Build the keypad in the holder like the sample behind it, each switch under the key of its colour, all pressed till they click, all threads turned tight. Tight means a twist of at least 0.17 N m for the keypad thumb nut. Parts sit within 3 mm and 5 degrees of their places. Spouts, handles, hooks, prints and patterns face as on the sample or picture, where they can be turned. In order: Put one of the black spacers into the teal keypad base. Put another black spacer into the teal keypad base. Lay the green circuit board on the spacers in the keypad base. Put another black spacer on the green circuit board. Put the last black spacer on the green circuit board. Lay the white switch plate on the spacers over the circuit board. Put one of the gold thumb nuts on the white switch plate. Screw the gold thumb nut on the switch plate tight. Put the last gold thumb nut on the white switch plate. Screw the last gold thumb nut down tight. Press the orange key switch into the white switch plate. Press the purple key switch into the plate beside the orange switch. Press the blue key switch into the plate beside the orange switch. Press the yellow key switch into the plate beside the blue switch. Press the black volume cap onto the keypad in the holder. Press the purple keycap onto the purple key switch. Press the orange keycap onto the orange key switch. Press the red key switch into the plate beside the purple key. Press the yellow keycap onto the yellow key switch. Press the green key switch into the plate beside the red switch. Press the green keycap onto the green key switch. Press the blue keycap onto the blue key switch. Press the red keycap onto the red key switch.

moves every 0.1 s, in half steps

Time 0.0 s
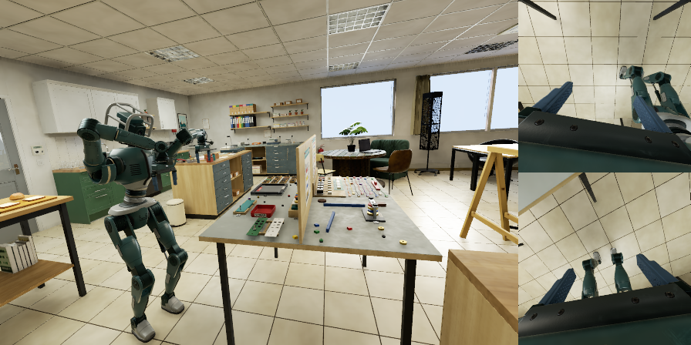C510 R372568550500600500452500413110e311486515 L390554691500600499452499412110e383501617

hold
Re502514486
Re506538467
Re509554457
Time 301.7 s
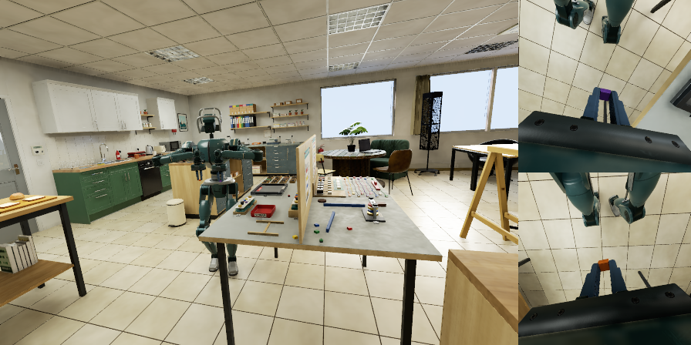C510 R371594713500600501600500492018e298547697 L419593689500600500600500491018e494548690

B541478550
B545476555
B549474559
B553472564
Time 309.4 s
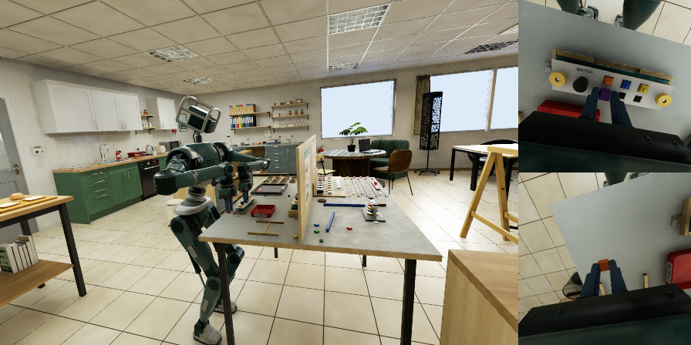C510 R458599525500600500528500596018e408544469 L472609599500600500529500596022e505559667

R502502524 L500488500
R506504549e554506512 L504476501
R510504575e585512523 L523464513500496500500
R512504590e602514534 L547460532500492500500
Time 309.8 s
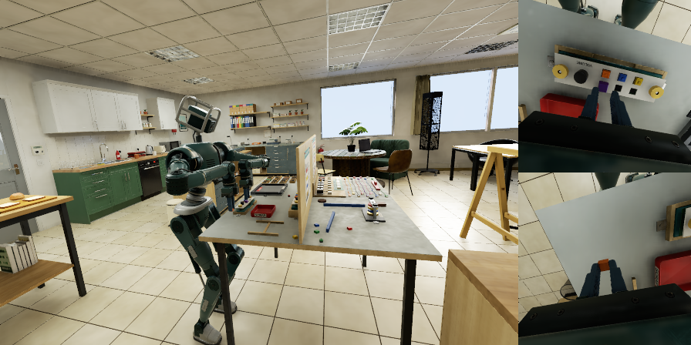C510 R459599534500600500528500596018e418545472 L474604599500600500528500596022e506557668

R511506600 L570474548499488501500
R513504601 L585490559499488501500
R513504601 L590500561500488500500
R513506601 L593500564501488499500
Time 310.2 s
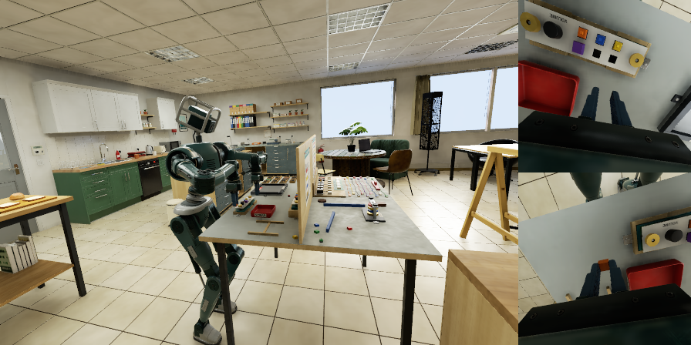C510 R462600558500600500528500596018e442549483 L493601612499600499519501598022e502552685

R513506601 L592500563500490500500
R513504601 L591500564500490500500
R513504601 L591500564501488499500
R513506601 L592500563501488499500
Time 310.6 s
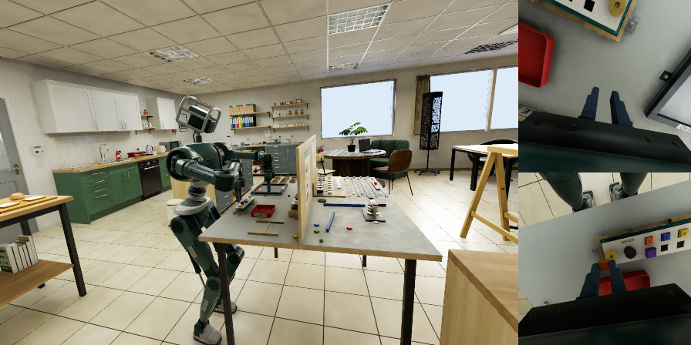C510 R465601579499600500529500596018e459553502 L512601625499600500511500599022e496549697

R511506600 L590500561500488500500e483486528
R511506594 L590500561500488500500e488486519
R511510580 L592500563501488499500e491486516
R508514559 L592504563500488497500e495492509
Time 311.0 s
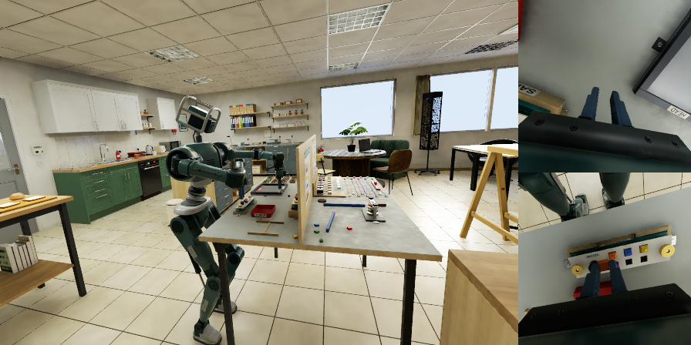C510 R467603598499600500528500596018e468554521 L532601637499600500503500600022e493546702

R506510532 L588514561501488499500
R502504513 L579526556501490499500
L552544535500492500500
L528554517500492500500
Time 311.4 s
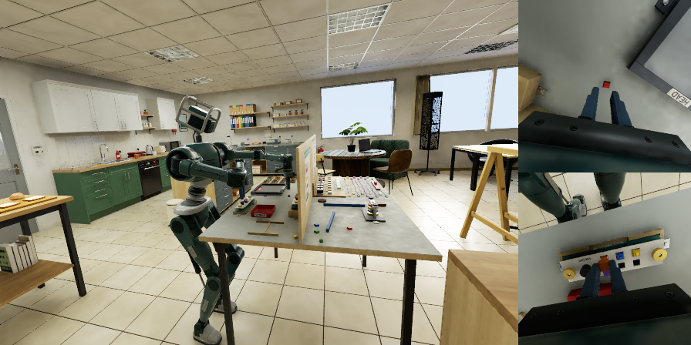C510 R468604601500600500528500596018e469555526 L546608647499600499495501600022e493547701

L507538504
L501514499
L500500497500500497500
hold
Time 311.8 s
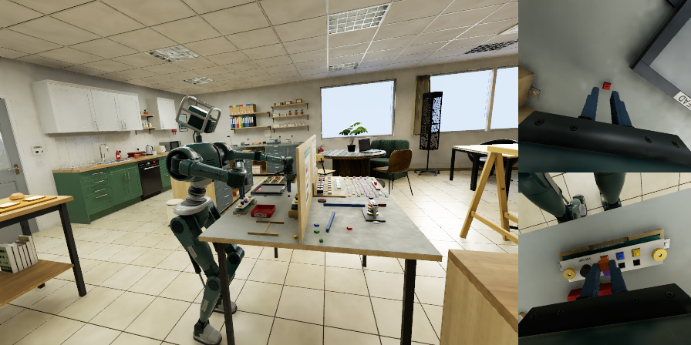C510 R468604600500600500528500596018e469555525 L546611647500600499494501600022e494549700

hold
hold
R501508499
R503516500500500503500
R503520500
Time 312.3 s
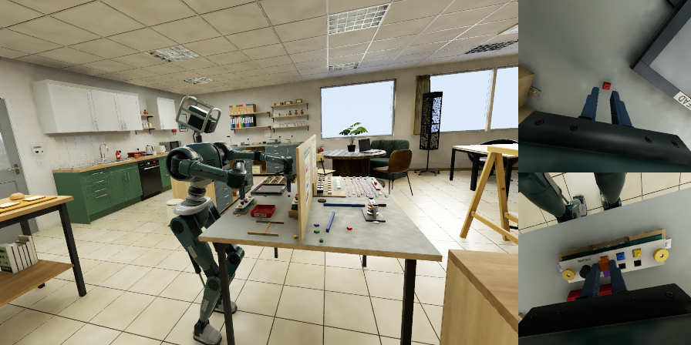C510 R468606600499600501528500596018e469556525 L546611647500600499494501600022e493549701

R501518501
R500514500
R500510500
hold
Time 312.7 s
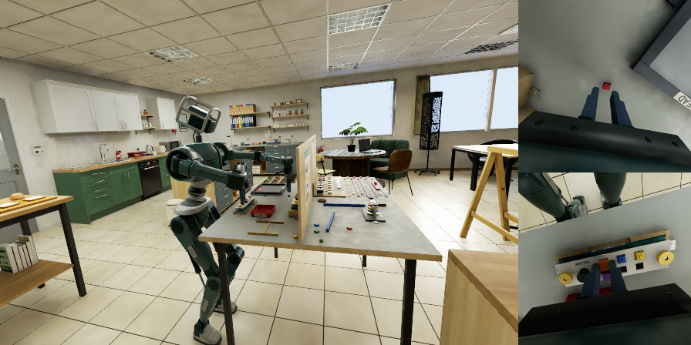C510 R468609600498600500528500596018e469558525 L546611647500600499494501600022e493549701

hold
hold
R500508500501500501500
R500514500
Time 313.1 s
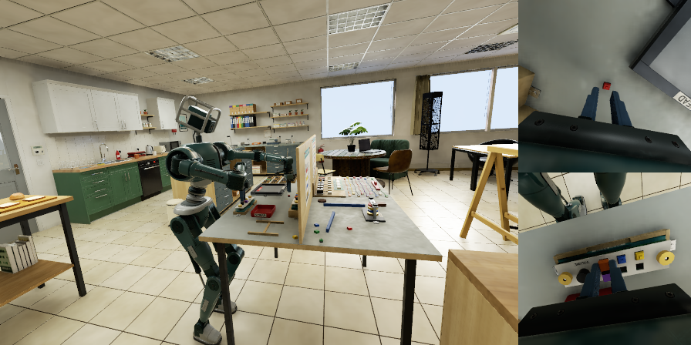C510 R468609600498600501528499596018e469558525 L546611647500600499494501600022e493549701

R500522500
R500528500
hold
hold
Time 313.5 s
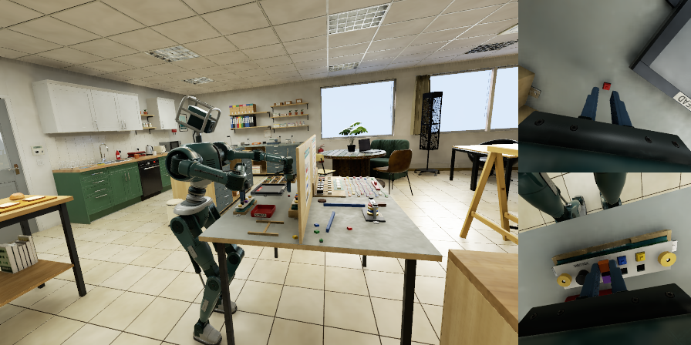C510 R468610600498600501528499596018e468558525 L546611647500600499494501600022e493549700

R500508500
R500498500
R500496500
hold
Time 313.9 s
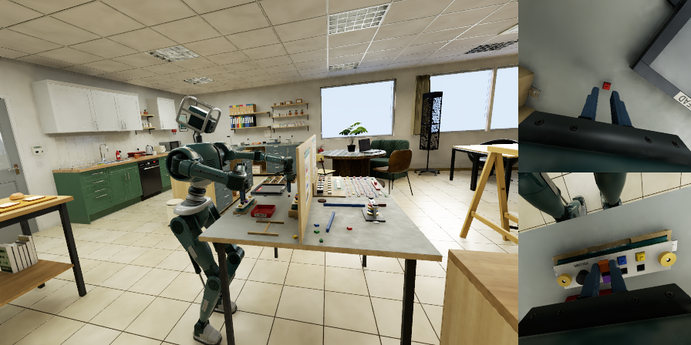C510 R468610600498600501528500596018e469558525 L546611647500600499494501600022e493549701

R500496500
hold
L500504500500500500508
L499518504
L497534506500498500500
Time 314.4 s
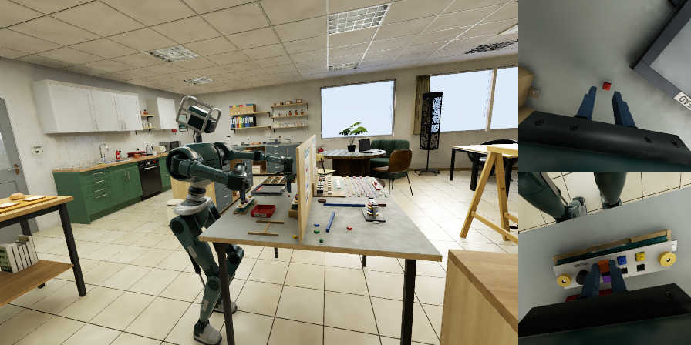C510 R468610600498600501528500596018e468558525 L546612647500600499494501600030e493549701

L497540506
L500538503
L499522501
hold
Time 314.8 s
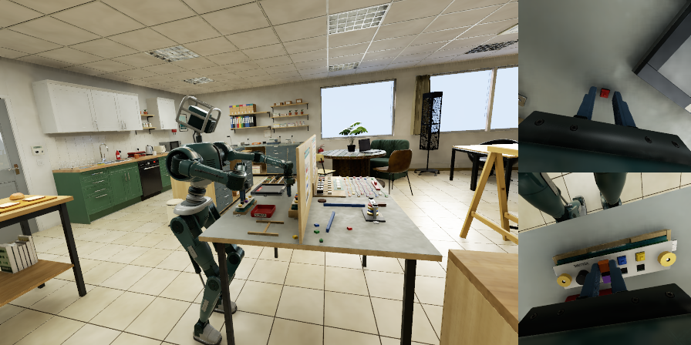C510 R468610600498600501528500596018e468558525 L546619648500600499493501600030e493552700

L500500500
hold
hold
hold
R500498500500500500510 L500500500500500500480
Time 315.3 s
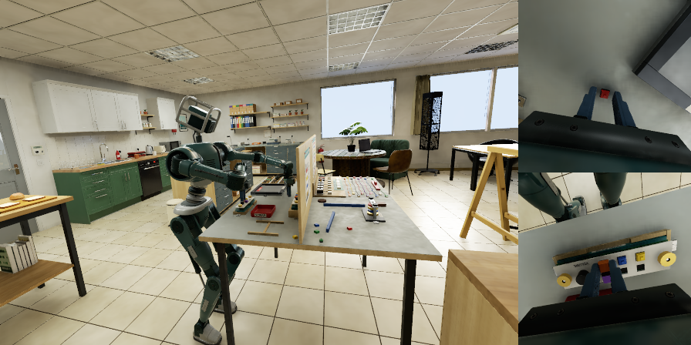C510 R468610600498600501528500596018e468558525 L546619648500600499493501600030e493552700

R500498500500500500504
hold
hold
hold
hold
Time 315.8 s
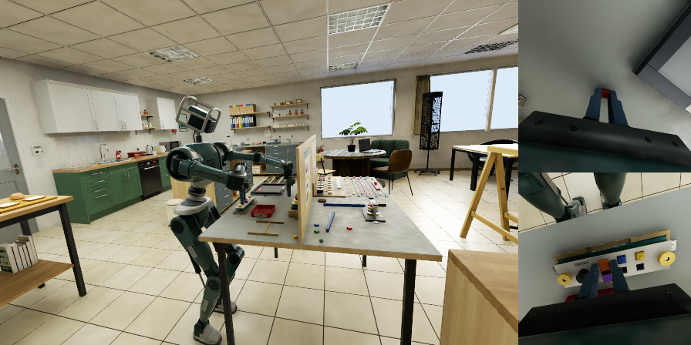C510 R468609600498600501528500596022e469558525 L546619648500600499493501600014e493552700

R500494500 L499486499500500500496
R500484500 L497460500500502500500
R504470493500508500500 L486438492500506500500
R512460478502524504500 L464430477500510500500
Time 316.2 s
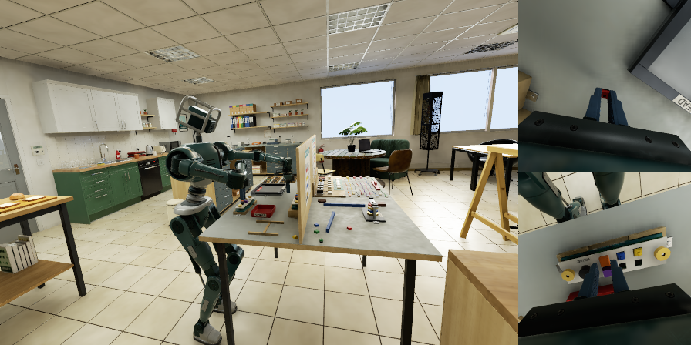C510 R469605600498600501532500595022e469557525 L544611647500600499496501600013e492549702

R521464459503534506500 L440442462500512500500
R529482445503538506500 L420466451501512501500
R533496438502538507500 L410488444500512503500
R535500435503540508500 L407498442499512501500
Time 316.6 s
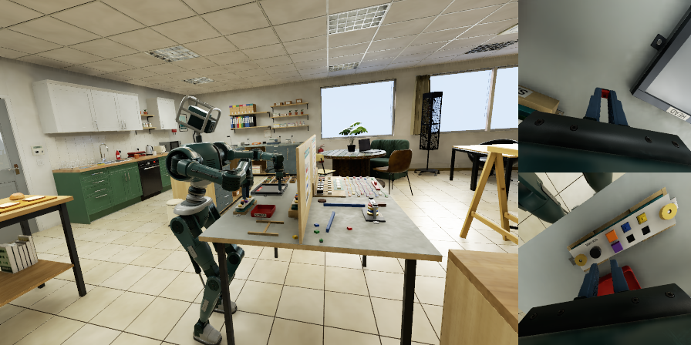C510 R475601588493600505557500582022e465555514 L527604637500600500505500600013e491547703

R534500436505538507500 L407500442499514501500
R534500436504538504500 L406500443499514501500
R534500436504538504500 L405500440500512500500e519504474
R534500436504538504500 L407500442501512501500
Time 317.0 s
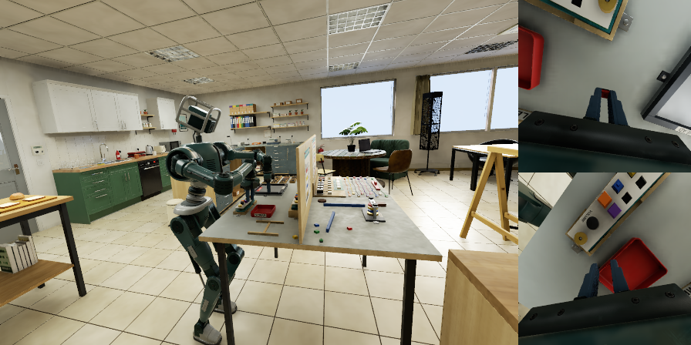C510 R482601575492599510577500563022e458556502 L507604625501600500514500599013e493549701

R535500435506538505500 L407498442500514503500
R534500436507538504500 L407498442499514501500
R534500436506538503500 L408500443500512500500
R534500436506538503500 L410500444500512500500
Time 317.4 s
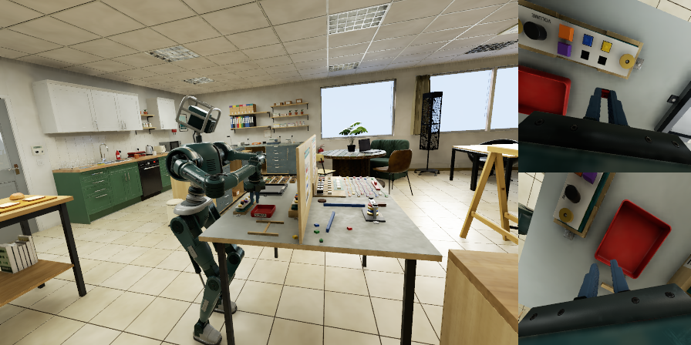C510 R489602561493598517592500540022e450556492 L488603614500600500523500597013e499552690

R536500438506538503500 L416500450499512501500
R536500438506538503500e467490467 L429498456499510501500
R534500436507538501500 L453498471500506500500
R534500436507538501500 L478500488
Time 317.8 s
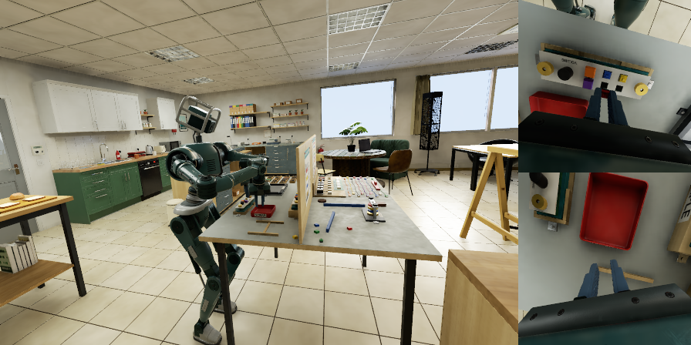C510 R496602547497597523599500513022e443555486 L475603606500600500529500596013e504556676

R534500436507538501500
R534500439507538501500
R534500436507538498500
R535500435507538498500
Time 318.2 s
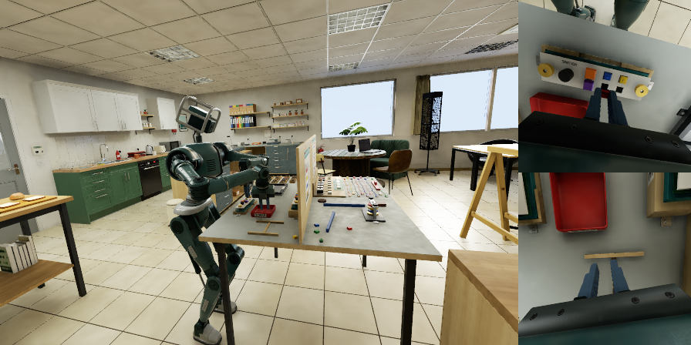C510 R503602534504596528599500485022e437555482 L475603606500600499529500596013e504556676

R535500435507538498500
R534500439507538498500
R534500436506538497500
R534500436506538497500
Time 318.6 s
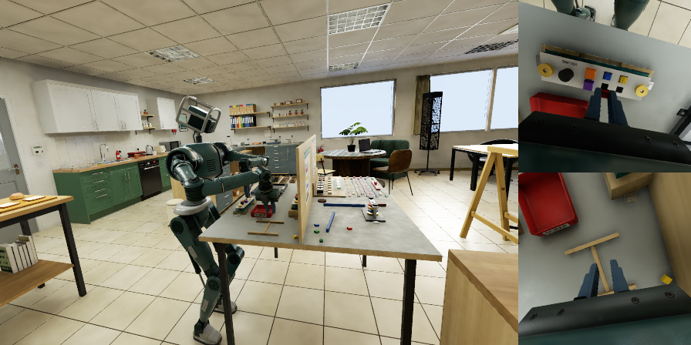C510 R510602520513594530591501458022e433555479 L475603606500600499529500596013e504556676

R534500436506538497500
R534500436507538495500
R536500438505538494500
R534500436504538496500
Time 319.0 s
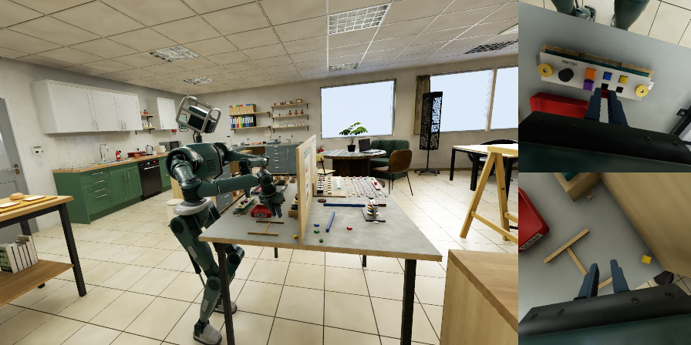C510 R517602509523593530578500438022e430555478 L475603606500600499529500596013e504556676

R534500436504538496500
R535502435505538494500
R534508439505538494500
R533518441504538493500
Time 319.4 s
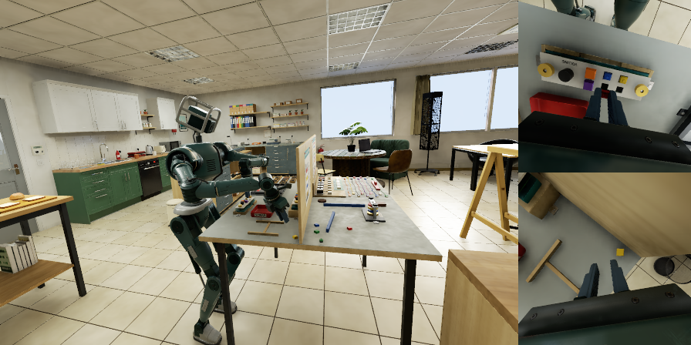C510 R524603494535590524555501417022e430555478 L475603606500600499529500596013e504556676

R528532452503536494500
R517548470503536494500
R508544486501526496500
R501524496500512497500
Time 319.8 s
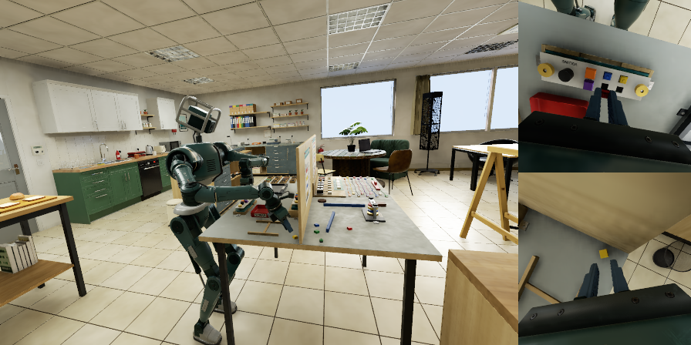C510 R528611488543589517537500407022e429558479 L475603606500600500529500596013e504556676

hold
hold
R500500500500500500500
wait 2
L500512500
L500524500
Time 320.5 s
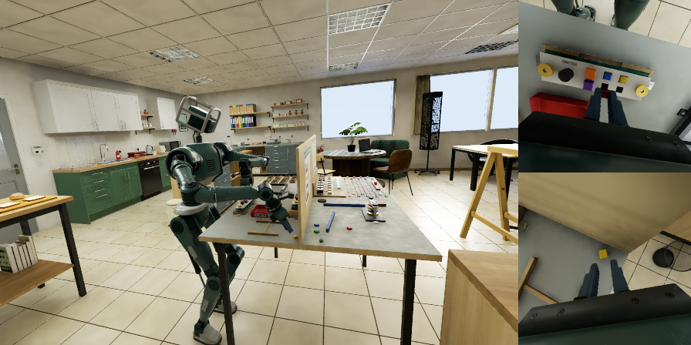C510 R527611488543589517536500407022e429559478 L475604606500600499529500596013e504557676

L500528500
L501524499e497506503
L500520500e499502501
L500514500
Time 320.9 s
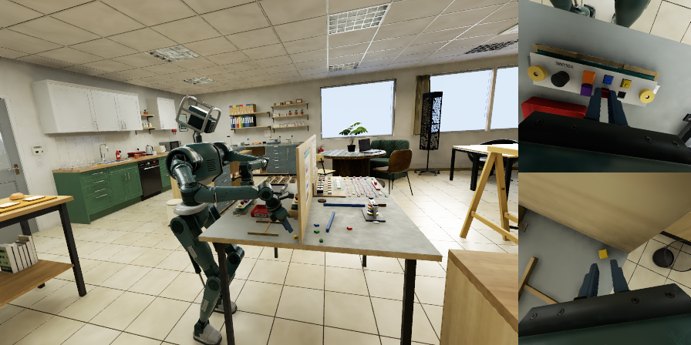C510 R527611488543589517536500407022e429558478 L475609606500600500529500596013e503558676

L500508500
hold
hold
L500508500500500500490
L500514500
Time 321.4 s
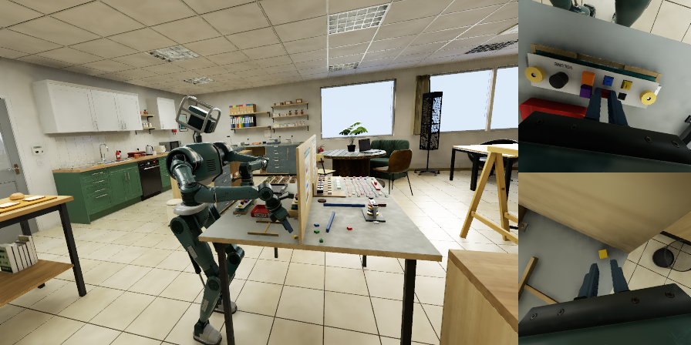C510 R527611488543589517536500407022e429558478 L475610606500600499529501596013e503559676

L500520500
L500526500
hold
R501502499
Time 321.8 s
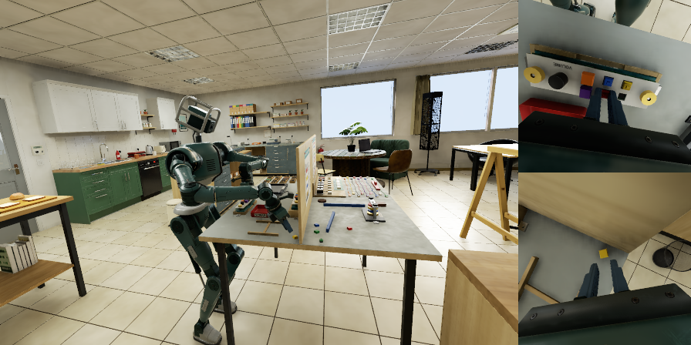C510 R527611488543589517536500407022e429558479 L475610606501600499529501596013e503559676

L500514500
L500504500
L500502500
hold
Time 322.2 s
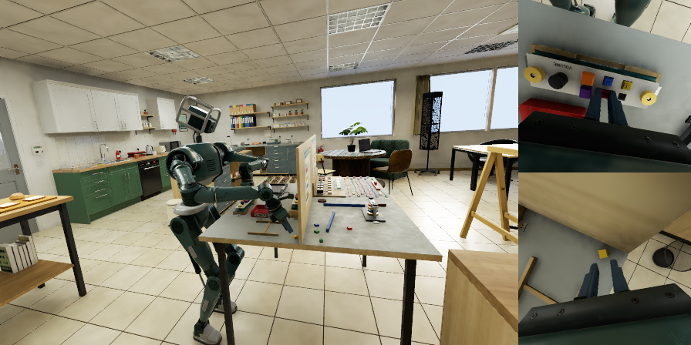C510 R527612488543589517536500407022e429559478 L475610606500600499529501596013e503559676

hold
hold
R504508501500500500510
R509516505
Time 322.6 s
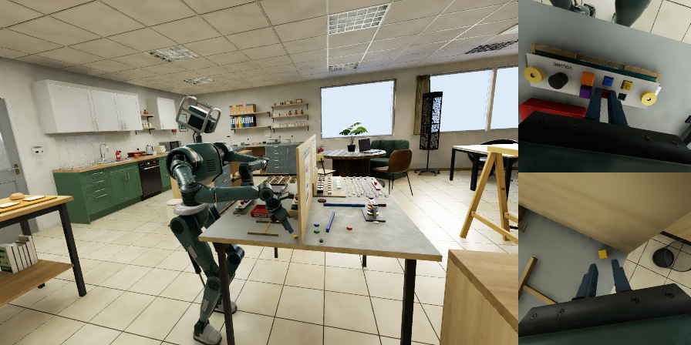C510 R528612488543589517536500407031e429559479 L475610606500600499529501596013e503559676

R510520507500498500500
R512518505
R512518505500498500500
R510518504
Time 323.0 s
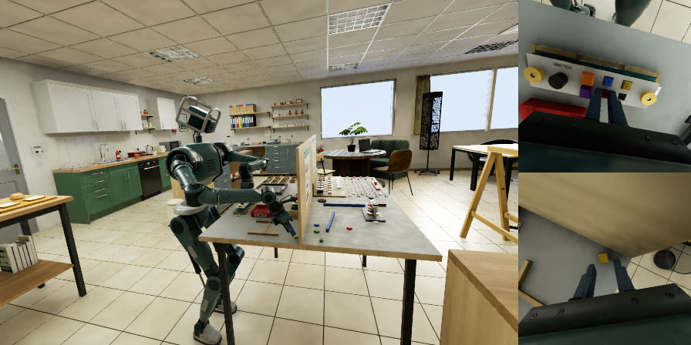C510 R530616489543589517538500407032e432560480 L475610606500600499529501596013e503559676

R510518504
R510518504
R510518504
R509518505
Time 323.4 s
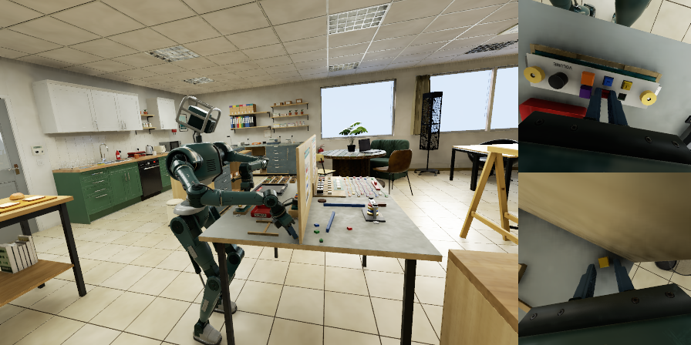C510 R532619490543589517538500407032e434562482 L475610606500600499529501596013e503559676

hold
hold
hold
R500500500500500500468
hold
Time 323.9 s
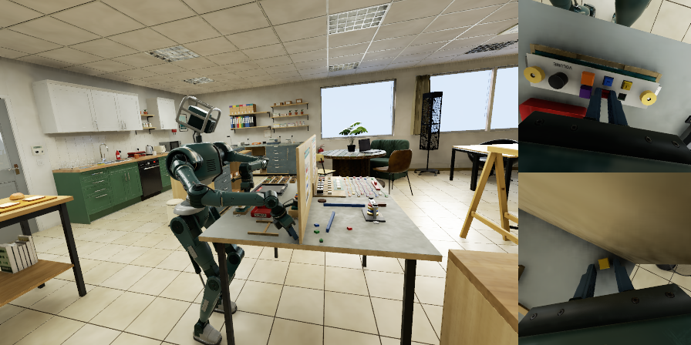C510 R532621490543589517538500407027e435562483 L475610606500600499529501596013e503559676

hold
hold
R499500501
R486496509
